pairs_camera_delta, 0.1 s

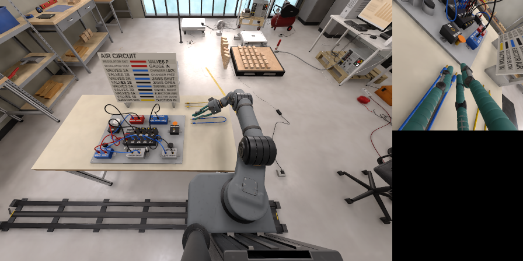R -7 -109 1009, -84 37 39, -53 -50 -68, 24. Base. Head 0 57. Camera 840, 0 -54 -84

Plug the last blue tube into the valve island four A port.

position x=+3 y=+18 z=+2 rotation rx=+3.1 ry=-1.5 rz=-0.3
